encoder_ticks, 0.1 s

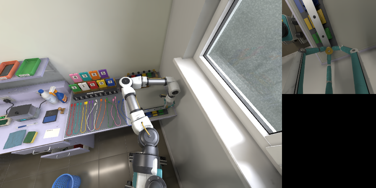R joints 102 57 89 113 -91 -85 -46, -117 -580 65, 0 0 -100, -55 -83 0, 22, tips 0 -17 199, 15 9 199, -15 9 200. Torso joints 266. Base. Head -84 56. Camera 78 -82 998, 6 -55 -83, -99 -11 0
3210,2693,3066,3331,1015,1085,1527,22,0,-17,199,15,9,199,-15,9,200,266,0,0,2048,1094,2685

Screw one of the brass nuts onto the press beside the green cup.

3213,2699,3060,3327,1013,1075,1974,7,0,-7,196,1,1,194,-1,0,195,263,0,0,2048,1095,2685
